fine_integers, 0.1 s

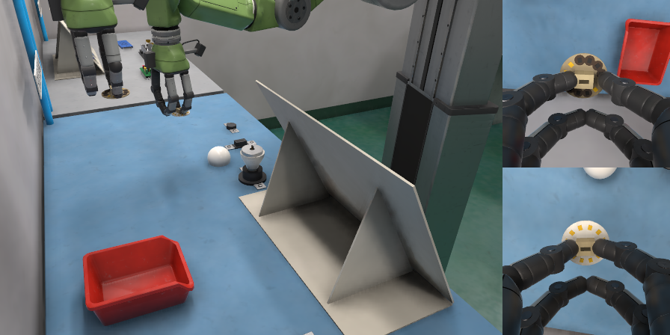R 535 14 165, 1 0 -100, -53 85 0, 11, tips 18 -14 146, 18 13 146, -18 6 144, -18 -6 144. L 618 265 305, 0 0 -100, -33 94 0, 16, tips 18 17 147, 18 -15 146, -18 -5 143, -18 5 143. Base. Camera 458 905 515, -10 -86 -50, -99 11 0
53504,1381,16455,-8696,30120,-36,1092,1832,-1361,14625,1842,1332,14604,-1842,603,14372,-1842,-590,14376,61822,26498,30483,5274,-30919,25,1637,1825,1705,14727,1842,-1532,14617,-1842,-523,14265,-1842,547,14273,0,0,0

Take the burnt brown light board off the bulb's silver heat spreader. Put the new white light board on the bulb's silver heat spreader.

48387,2946,15116,-7527,30488,-34,0,1832,-445,14225,1842,-66,14007,-1842,-18,14071,-1842,137,14051,61321,28265,29528,7649,-30469,8,123,1832,-547,13635,1942,821,13616,-1842,794,13554,-1842,-843,13586,5,12,1
